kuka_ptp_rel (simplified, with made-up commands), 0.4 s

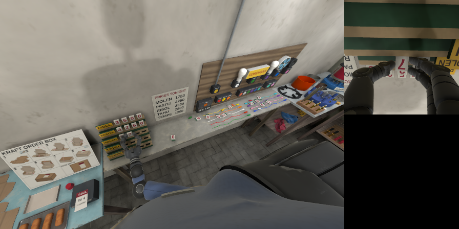R joints 0 8 -62 103 61 -4 -91, 646 104 145, 100 2 4, -2 100 5, 32, tips 0 -27 176, 15 27 177, -15 27 178. Torso joints 852. Base. Head -21 49. Camera 126 -31 885, 62 -23 -75, -36 -93 0

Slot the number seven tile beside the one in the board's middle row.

PTP_REL {A1 -0.14, A2 0.03, A3 -0.08, A4 0.10, A5 0.07, A6 0.11, A7 -0.07}
GRIP(31.5)
